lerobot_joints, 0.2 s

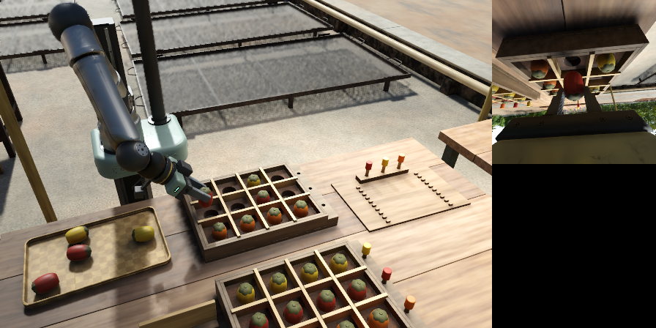R joints 22 29 28 112 44 48 62, 513 162 120, 2 70 -71, -100 2 0, 36. Torso joints 467. Base. Camera 1307 -20 802, -75 29 -59, 37 93 -1
{"j1.pos": 21.6, "j2.pos": 28.6, "j3.pos": 27.6, "j4.pos": 112.0, "j5.pos": 44.4, "j6.pos": 48.2, "j7.pos": 61.9, "grip.pos": 33, "t1.pos": 467.2, "forward.pos": 0.0, "left.pos": 0.0, "turn_left.pos": 0.0}

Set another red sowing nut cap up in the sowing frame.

{"j1.pos": 21.0, "j2.pos": 29.7, "j3.pos": 28.1, "j4.pos": 111.9, "j5.pos": 45.3, "j6.pos": 47.2, "j7.pos": 61.5, "grip.pos": 27, "t1.pos": 467.3, "forward.pos": 0.1, "left.pos": 0.1, "turn_left.pos": 0.0}
